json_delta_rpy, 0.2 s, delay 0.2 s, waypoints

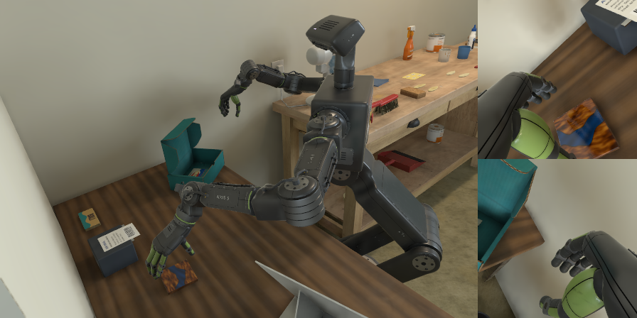R 520 -161 210, -1 -1 -100, 100 0 -1, 43, tips 15 18 124, 21 75 125, 4 75 125, -13 76 122, -28 78 109. L 396 579 73, 0 0 -100, -62 -79 0, 96, tips 15 13 123, 21 -105 124, 4 -103 125, -12 -103 122, -29 -98 106. Base. Camera -109 1122 778, 38 -79 -49, -92 -38 -10

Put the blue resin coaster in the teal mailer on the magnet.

{"right": {"position": {"x": -0.1, "y": 0.1, "z": 0.2}, "rotation": {"roll": 0.1, "pitch": 0.0, "yaw": 0.0}, "grip": 0.44, "thumb": {"thumb_x": 0.0, "thumb_y": 0.1, "thumb_z": 0.0}, "index": {"index_x": 0.0, "index_y": 0.1, "index_z": 0.0}, "middle": {"middle_x": 0.0, "middle_y": 0.1, "middle_z": 0.0}, "ring": {"ring_x": 0.0, "ring_y": 0.2, "ring_z": 0.0}, "little": {"little_x": -0.1, "little_y": 0.1, "little_z": 0.0}}, "left": {"position": {"x": 0.0, "y": 0.0, "z": -8.1}, "rotation": {"roll": 0.1, "pitch": 0.0, "yaw": -0.5}, "thumb": {"thumb_x": -0.1, "thumb_y": -0.3, "thumb_z": 0.3}, "index": {"index_x": 0.1, "index_y": -0.1, "index_z": 0.0}, "middle": {"middle_x": 0.0, "middle_y": -3.3, "middle_z": 0.1}, "ring": {"ring_x": -0.1, "ring_y": -3.3, "ring_z": -0.3}, "little": {"little_x": 0.3, "little_y": -6.5, "little_z": -3.5}}}
